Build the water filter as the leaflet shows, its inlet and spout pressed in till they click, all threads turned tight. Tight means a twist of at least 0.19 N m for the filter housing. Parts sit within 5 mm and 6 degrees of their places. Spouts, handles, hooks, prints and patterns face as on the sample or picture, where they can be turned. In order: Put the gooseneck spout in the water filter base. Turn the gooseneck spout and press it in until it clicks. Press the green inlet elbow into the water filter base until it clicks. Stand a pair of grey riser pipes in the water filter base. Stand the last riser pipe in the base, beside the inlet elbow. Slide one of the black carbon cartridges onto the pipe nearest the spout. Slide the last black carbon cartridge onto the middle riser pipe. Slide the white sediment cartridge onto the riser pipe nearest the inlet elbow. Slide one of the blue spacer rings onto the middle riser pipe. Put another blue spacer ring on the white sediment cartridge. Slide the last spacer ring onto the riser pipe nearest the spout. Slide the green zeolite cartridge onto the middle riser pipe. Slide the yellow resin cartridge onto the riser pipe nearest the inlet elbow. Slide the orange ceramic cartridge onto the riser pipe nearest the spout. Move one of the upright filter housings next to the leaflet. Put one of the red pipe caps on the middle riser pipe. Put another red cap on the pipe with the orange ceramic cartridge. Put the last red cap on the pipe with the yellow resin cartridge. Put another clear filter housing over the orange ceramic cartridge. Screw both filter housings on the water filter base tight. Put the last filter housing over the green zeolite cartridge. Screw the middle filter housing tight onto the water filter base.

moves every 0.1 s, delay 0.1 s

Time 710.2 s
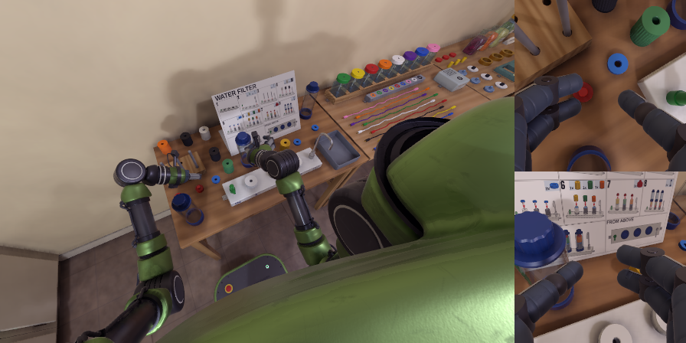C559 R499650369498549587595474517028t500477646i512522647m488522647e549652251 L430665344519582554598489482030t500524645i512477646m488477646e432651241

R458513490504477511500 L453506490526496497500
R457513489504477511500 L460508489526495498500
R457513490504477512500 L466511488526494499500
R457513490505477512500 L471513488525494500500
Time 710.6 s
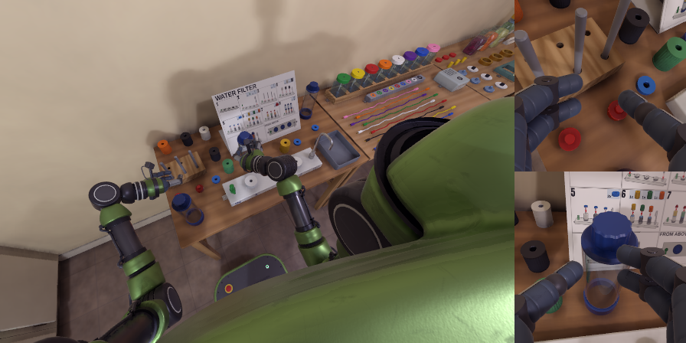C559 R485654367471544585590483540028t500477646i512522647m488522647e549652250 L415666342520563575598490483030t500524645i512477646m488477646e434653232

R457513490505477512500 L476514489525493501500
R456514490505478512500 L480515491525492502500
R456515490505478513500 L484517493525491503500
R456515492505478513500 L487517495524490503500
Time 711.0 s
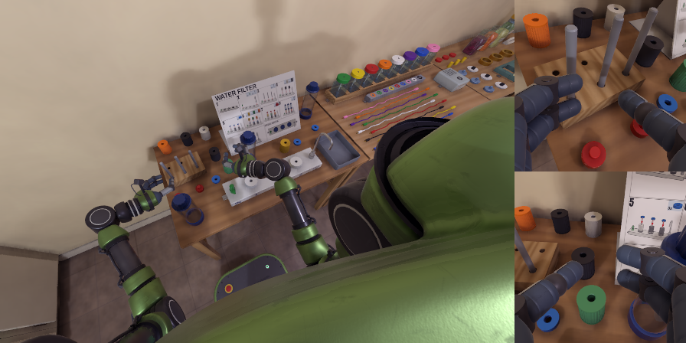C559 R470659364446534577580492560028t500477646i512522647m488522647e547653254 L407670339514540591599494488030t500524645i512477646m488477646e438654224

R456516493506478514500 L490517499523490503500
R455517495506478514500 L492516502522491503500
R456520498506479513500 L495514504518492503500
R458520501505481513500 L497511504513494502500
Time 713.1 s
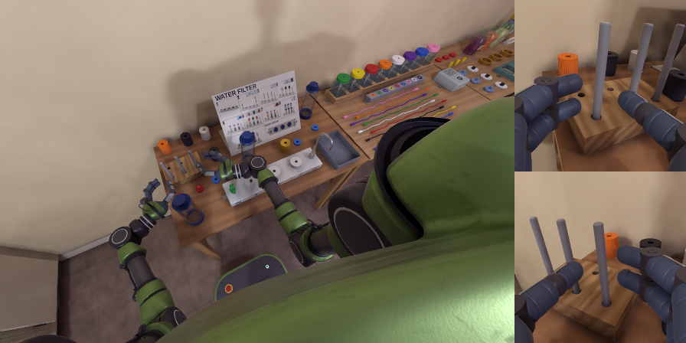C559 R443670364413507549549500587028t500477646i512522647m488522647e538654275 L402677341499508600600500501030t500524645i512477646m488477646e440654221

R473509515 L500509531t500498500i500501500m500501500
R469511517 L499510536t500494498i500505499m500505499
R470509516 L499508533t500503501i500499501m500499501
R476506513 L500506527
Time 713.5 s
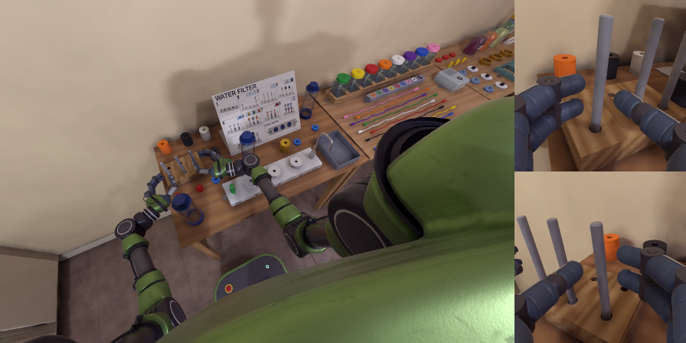C559 R434673369413507549549501587028t500477646i512522647m488522647e533652283 L402681351499507600600500501022t500519644i512480646m488480646e435653228

R484502507 L501503517
hold
hold
hold
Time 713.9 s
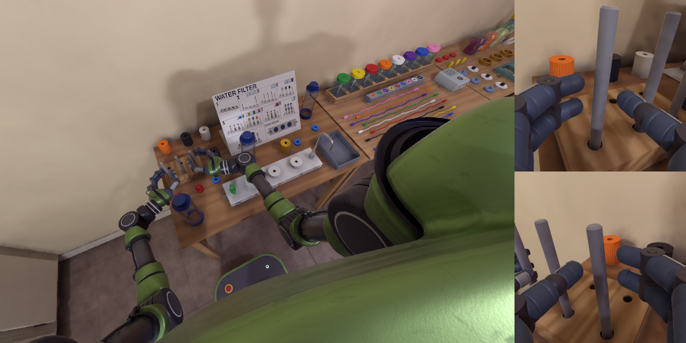C559 R430674371413507549549500587028t500477646i512522647m488522647e530651286 L402681355499507600600500501028t500523645i512478647m488478647e433653232

hold
R500501500500499499500t500506500i500495500m500495500 L500500500t500495500i500505500m500505500
L500501500
R500501499t500506500i500495500m500495500 Li500505500m500505500
Rt500506500i500495500m500495500 Lt500495500i500505500m500505500
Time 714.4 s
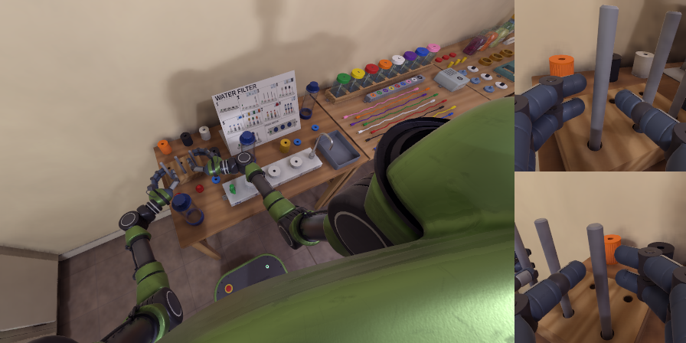C559 R430674371413508548548500587020t500481646i512518647m488518647e530651287 L402682356499507600600500501020t500519645i512482647m488482647e433652232

Rt500506500i500495500m500495500 Lt500495500i500505500m500505500
Rt500506500i500495500m500495500 Li500505500m500505500
Rt500506500i500495500m500495500 Lt500495500i500505500m500505500
Rt500501500i500495500m500499500 Lt500495500i500506500m500505500
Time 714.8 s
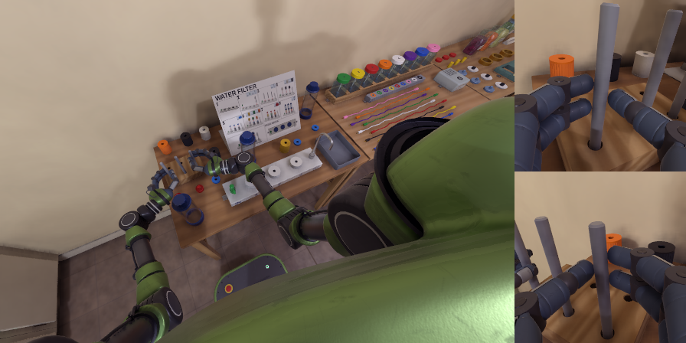C559 R430674371413508548548500588010t500487646i512514647m488514647e530651287 L402682356499507600600500501010t500515645i512487647m488487647e433652232

Rt500506497i500496498m500496498 Lt500499500i500501500m500501500
Rt500510495i500493497m500492497 Lt500495498i500505498m500504498
R501494499t500515493i500491496m500490496 L500494499t500490495i500508496m500508496
R501488499i500491496m500490496 L500488499t500487493i500510495m500510495
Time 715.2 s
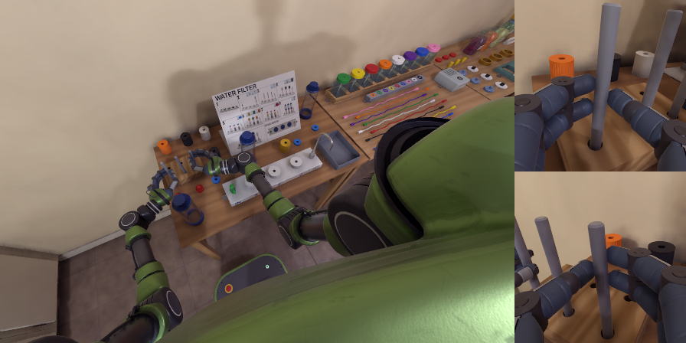C559 R430674371413508548548500588007t500488646i512513647m488513647e530651287 L402682356499507600600500501008t500514646i512488647m488488647e433653232

R501480499i500490496m500489496 L500480499t500488494
R501474499 L501474499t500488495i500511496m500510496
R501473499 L501473499
R501476499 L501475499
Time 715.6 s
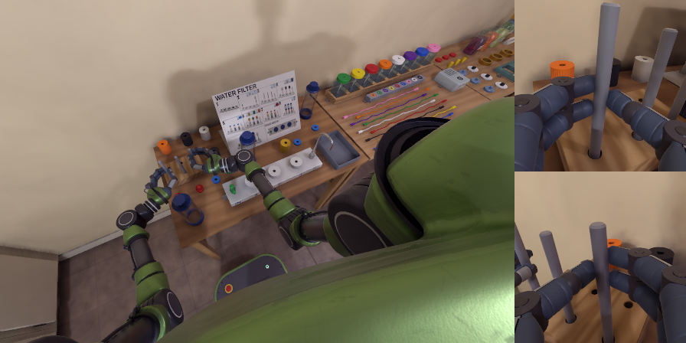C559 R430669371413508548548500588006t500489645i512513647m488513647e531651285 L402676356499507600600500501006t500512645i512489646m488489646e434653231

R501483499 L501483499
R501491500501500501500
hold
hold
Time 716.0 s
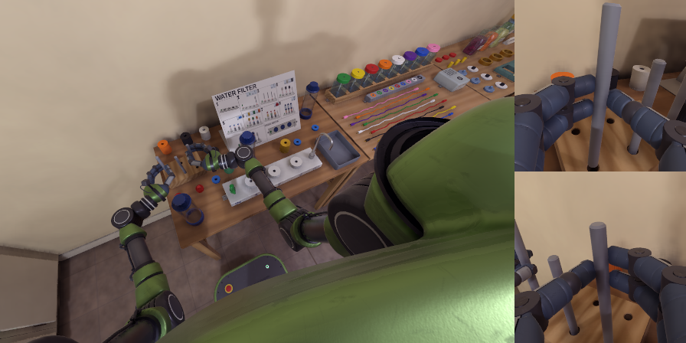C559 R430664371413507548548500587006t500489645i512513647m488513647e531652285 L402671356499507600600500501007t500513645i512489647m488489646e435653230

hold
hold
R510496499500501500500
R520492498500502500500 L501497499
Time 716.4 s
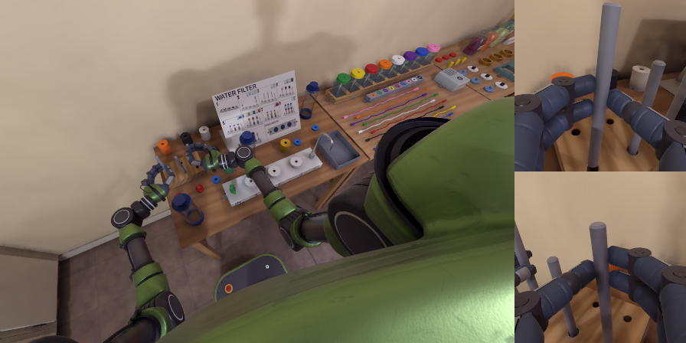C559 R430663371413507548549500587006t500489645i512513647m488513647e531652285 L402671356499507600600500501007t500513645i512489647m488489646e435653230

R537487498500504500500 L506490497498502499500
R550482498500505500500 L512479495496505499500
R561480498499506501500 L524465495492508500500
R567478498499506501500 L535455495489511501500
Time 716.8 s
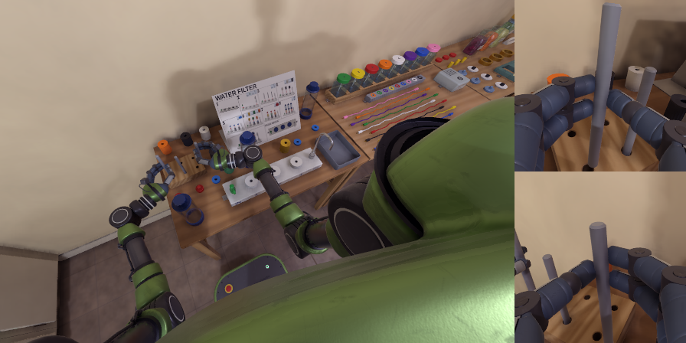C559 R444659370415507552553500585006t500489645i512513647m488513647e537653278 L405666355503511599600499497007t500513645i512489647m488489646e435653229

R569479497499507501500 L548452500488512502500
R570480497499508500500 L557456504489511502500
R571482497500508500500 L566465507492509503500
R571484498500509499500 L571473508495508504500
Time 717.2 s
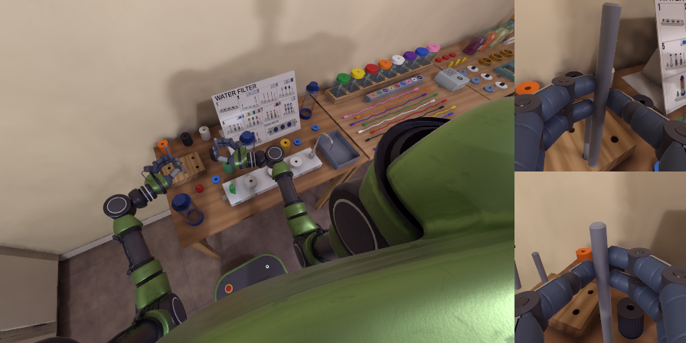C559 R465653370419508559559501581006t500489645i512513647m488513647e542654267 L421653355514523596599501486006t500513645i512489647m488489646e437653229

R572486498500509499500 L574480506497507504500
R572487498499510499500 L576485504499507504500
R572489499499510500500 L577490502501506503500
R572490500500511500500 L577493502502506503500
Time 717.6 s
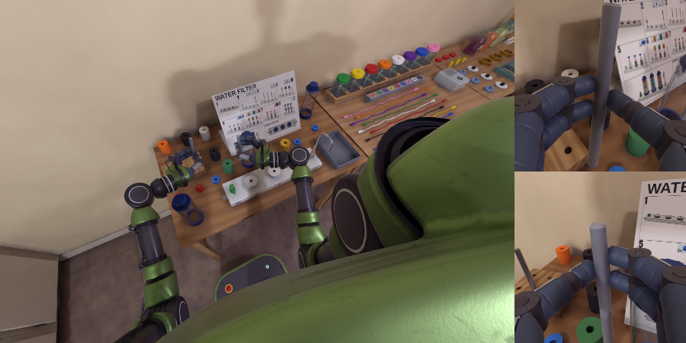C559 R488649369426509566567501574006t500489645i512513647m488513647e542654259 L445648357519526595598505479006t500513645i512489647m488489646e440654227

R572492502501511500500t500512495m500489495 L577496502503506501500
R572493503501511499500 L577497503503507500500
R572495505501512499500 L577501504504507499500
R573497506501513499500 L577503505505507498500
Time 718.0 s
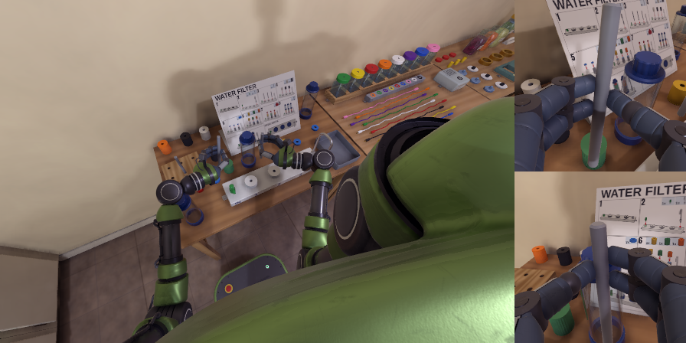C559 R511647370434509575575500566006t500489645i512513647m488512646e539653257 L469647358525523594596507473006t500513645i512489647m488489646e442654227

R573500506501514500500 L577507505506507496500
R572504505502514500500 L576510505507507495500
R567511505502515500500 L575514504508507494500
R560519504501515500500 L574519504508507493500
